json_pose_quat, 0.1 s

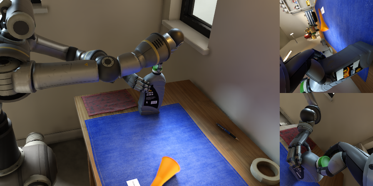R 774 -77 253, 0 0 -100, -14 99 0, 34, tips 17 14 105, 18 59 106, 3 61 106, -10 55 102, -23 56 92. L 724 -71 154, 90 -8 -42, 8 100 0, 51, tips 12 -12 105, 17 -76 105, 2 -76 105, -11 -76 102, -24 -74 91. Camera 317 -1032 787, 31 78 -54, 94 -34 5
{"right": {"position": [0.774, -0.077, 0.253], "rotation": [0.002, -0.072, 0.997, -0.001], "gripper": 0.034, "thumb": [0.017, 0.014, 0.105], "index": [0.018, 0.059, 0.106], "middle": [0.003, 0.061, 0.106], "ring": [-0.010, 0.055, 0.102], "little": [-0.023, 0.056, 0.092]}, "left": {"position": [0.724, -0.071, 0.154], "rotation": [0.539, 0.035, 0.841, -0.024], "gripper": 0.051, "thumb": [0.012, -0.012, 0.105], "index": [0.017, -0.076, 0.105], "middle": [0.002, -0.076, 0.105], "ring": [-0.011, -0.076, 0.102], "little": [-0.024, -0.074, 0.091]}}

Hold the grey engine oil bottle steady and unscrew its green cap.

{"right": {"position": [0.774, -0.077, 0.252], "rotation": [0.001, -0.072, 0.997, -0.002], "gripper": 0.019, "thumb": [0.009, 0.032, 0.101], "index": [0.017, 0.049, 0.103], "middle": [0.004, 0.054, 0.104], "ring": [-0.010, 0.052, 0.101]}, "left": {"position": [0.721, -0.073, 0.150], "rotation": [0.536, 0.036, 0.843, -0.025], "gripper": 0.036, "thumb": [0.016, -0.031, 0.101], "index": [0.018, -0.068, 0.106], "middle": [0.003, -0.069, 0.104], "ring": [-0.011, -0.074, 0.102], "little": [-0.024, -0.072, 0.092]}}
